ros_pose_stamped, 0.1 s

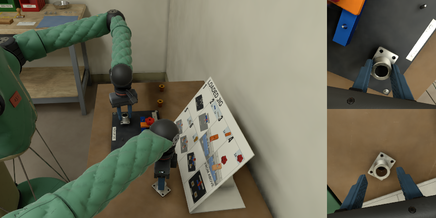R 661 -442 59, 0 0 -100, 26 96 0, 54. L 575 -75 53, 1 0 -100, -99 -17 -1, 33. Camera 518 -959 764, 20 77 -61, 97 -22 4
right_pose: {position: {x: 0.6606, y: -0.4425, z: 0.0590}, orientation: {x: 0.133, y: 0.991, z: 0.002, w: 0.002}}
right_gripper: {position: 0.0543}
left_pose: {position: {x: 0.5747, y: -0.0750, z: 0.0531}, orientation: {x: -0.764, y: 0.645, z: -0.001, w: 0.002}}
left_gripper: {position: 0.0330}

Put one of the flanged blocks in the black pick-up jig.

right_pose: {position: {x: 0.6604, y: -0.4424, z: 0.0591}, orientation: {x: 0.133, y: 0.991, z: 0.002, w: 0.002}}
left_pose: {position: {x: 0.5751, y: -0.0752, z: 0.0477}, orientation: {x: -0.764, y: 0.645, z: -0.002, w: 0.003}}
left_gripper: {position: 0.0234}
